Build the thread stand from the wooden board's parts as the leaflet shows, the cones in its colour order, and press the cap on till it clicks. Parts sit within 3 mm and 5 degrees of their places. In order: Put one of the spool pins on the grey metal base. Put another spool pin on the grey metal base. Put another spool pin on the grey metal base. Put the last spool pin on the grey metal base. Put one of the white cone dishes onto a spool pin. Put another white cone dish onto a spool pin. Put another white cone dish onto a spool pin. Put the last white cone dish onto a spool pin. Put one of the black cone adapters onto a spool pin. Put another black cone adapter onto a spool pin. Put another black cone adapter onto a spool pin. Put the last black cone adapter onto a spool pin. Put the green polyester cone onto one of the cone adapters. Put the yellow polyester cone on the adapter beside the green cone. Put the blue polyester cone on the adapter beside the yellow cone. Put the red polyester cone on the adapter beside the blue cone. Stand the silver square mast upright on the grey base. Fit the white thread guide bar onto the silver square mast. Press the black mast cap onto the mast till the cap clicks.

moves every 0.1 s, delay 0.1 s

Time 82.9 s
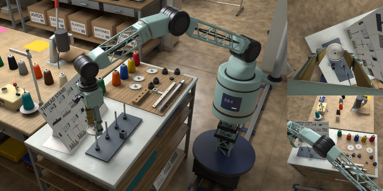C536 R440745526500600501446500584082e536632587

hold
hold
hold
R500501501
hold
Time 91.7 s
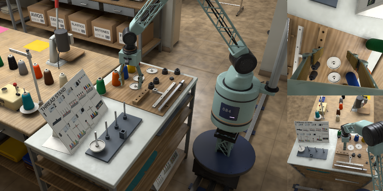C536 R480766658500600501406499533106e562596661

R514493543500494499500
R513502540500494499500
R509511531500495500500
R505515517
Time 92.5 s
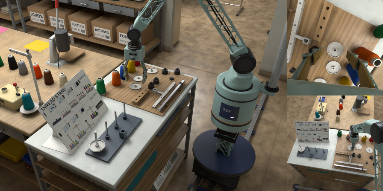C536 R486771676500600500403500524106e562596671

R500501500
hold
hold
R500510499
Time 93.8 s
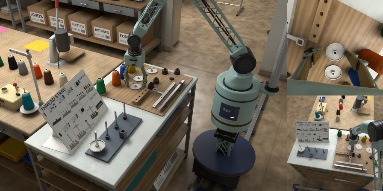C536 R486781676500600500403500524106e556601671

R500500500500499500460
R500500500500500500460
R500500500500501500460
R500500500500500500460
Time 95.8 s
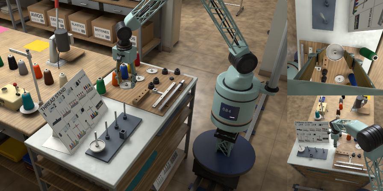C536 R472747625501600502414500552082e566595644

R486492448498509501500
R485493449498509500500
R485492448499508500500
R486492449499508501500
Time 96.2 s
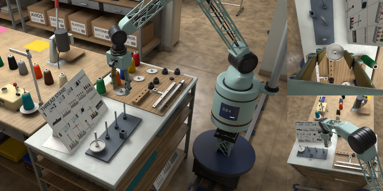C536 R466743602501600502422500563082e562600633

R486492448499508501500
R486492449498508501500
R485493449498508501500
R486492449498509501500
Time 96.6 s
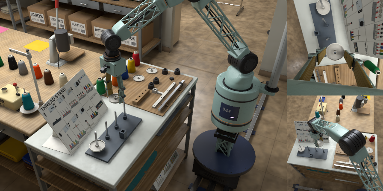C536 R460739580501600502431499572082e558606621

R486493448498509501500
R486493448499508501500
R485494449499508501500
R487504455499507501500
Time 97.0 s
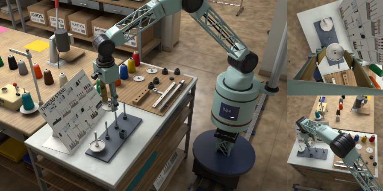C536 R453735557501600502441499581082e552616609

R491521467498505501500
R494528480498503501500
R497523493
R499514499
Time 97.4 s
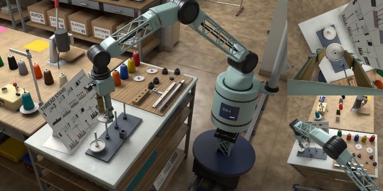C536 R451744547501600501446499584082e548625602

R500507501
R500503501
hold
hold
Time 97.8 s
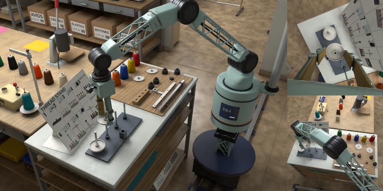C536 R451746547500600500446500584082e548624602

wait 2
R500501500
R500502500
R500504500
R500505500
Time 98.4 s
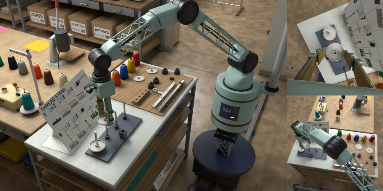C536 R451747547500600500446500584082e548625602

R499506500
hold
R500501500
hold
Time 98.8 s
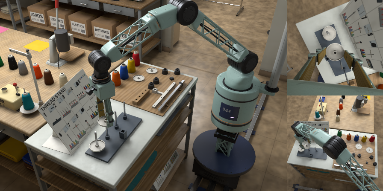C536 R450749547500600500446500584082e547625602

hold
R500509500
R500518500
R500525500
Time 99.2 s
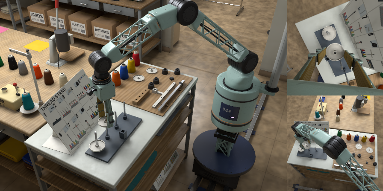C536 R450753547500600500446500584082e546627601

R500527500
R500528500
R500527500
R500524500
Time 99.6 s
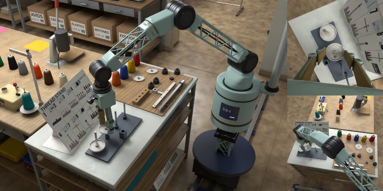C536 R450765547500600501446500584082e543631600

R500523501
R500516501
R500510500
R500506500
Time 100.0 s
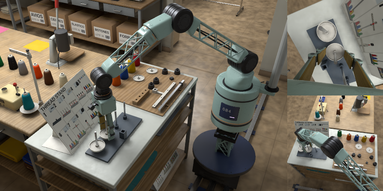C536 R450773547500600500446500584082e541634599

R500504500
R501501500
hold
hold
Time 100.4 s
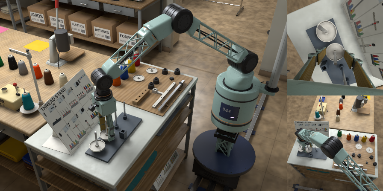C536 R451774547500600500446500584082e541634599

hold
hold
hold
R500500500500501500518
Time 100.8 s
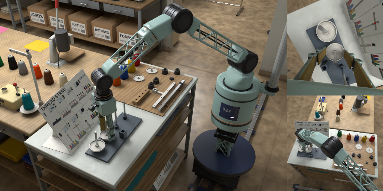C536 R451774547500600500446500584082e541634599

hold
R500500500500500500500
hold
hold
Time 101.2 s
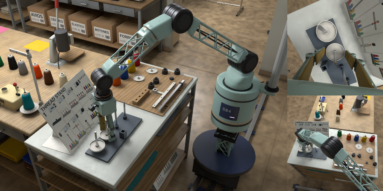C536 R451774547500600500446500584100e541634599

hold
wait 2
R500489500
R500477500
R500461501
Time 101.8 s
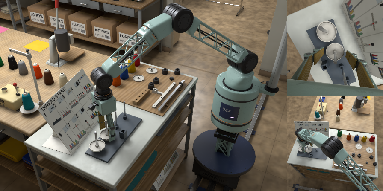C536 R451769547500600500446500584100e543632599

R500453502
R502449509500502499500
R504451516500505499500
R507460529501509499500
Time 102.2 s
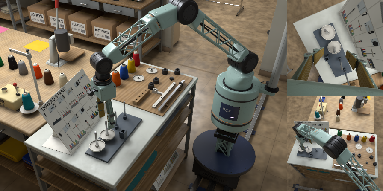C536 R451747551499600500449500586100e549622605

R511470539501512498506
R512484547501514498500
R513494551501515498500
R514502551501515498500
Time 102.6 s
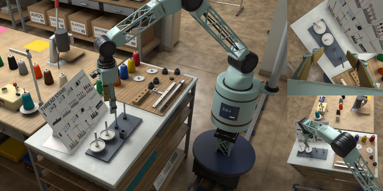C536 R457739570500600500468500595106e555610617

R514506552501515498500
R513508551501515498500
R513507551501515498500
R514507552502515498500
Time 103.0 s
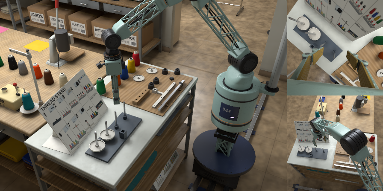C536 R463742593502600499491501600106e560602629

R514507552502515498500
R513508551501515498500
R513508551501515498500
R513507551502515498500
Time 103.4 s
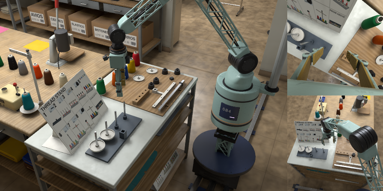C536 R469745616503600498515502599106e563597642

R513507551502515498500
R513507551501515499500
R514508551501515499500
R514508551502514498500
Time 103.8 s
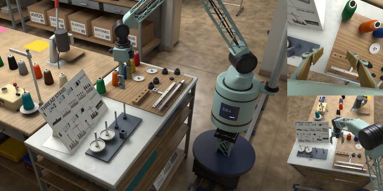C536 R475749639504600497538502593106e565594653

R513507551502514498500
R513507552501515499500
R513507552501515499500
R514508551501515498500
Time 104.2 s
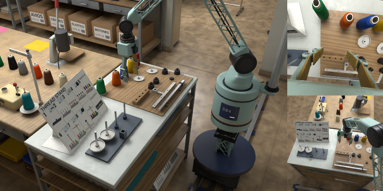C536 R481752662505600495558502582106e567592665

R513508550501515498500
R513508551501515499500
R513507552502515499500
R514508551502515499500
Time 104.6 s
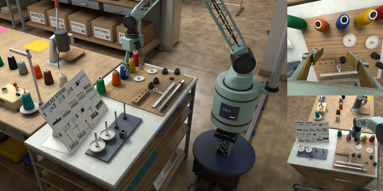C536 R487755684505600493575501566106e569592678

R512512548501514499500
R509523537501510499500
R506532523502506499500
R503529510
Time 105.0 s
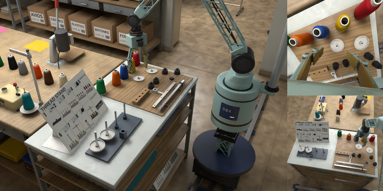C536 R491765701505599491585501552106e566595688

R501518503502501500500
R499510499
R499505499
hold
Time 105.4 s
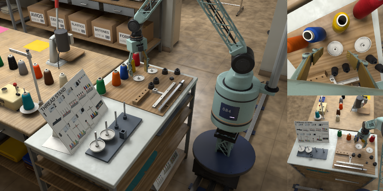C536 R491771702505600492586500551106e562598689

hold
R500511500
R500521500
R500523500
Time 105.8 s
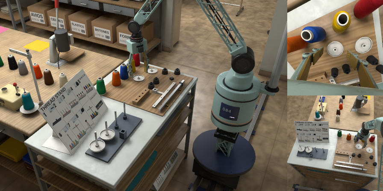C536 R491776702505600493586500551106e560600689

R501516500
R500510500
R499506500
R500501500
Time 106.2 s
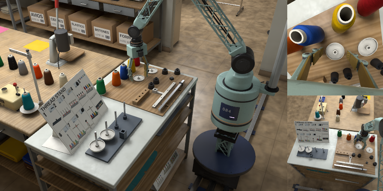C536 R491781701505600493586500551106e556603690

hold
hold
R500500500500500500460
R500500500500500500460
R500500500500500500460
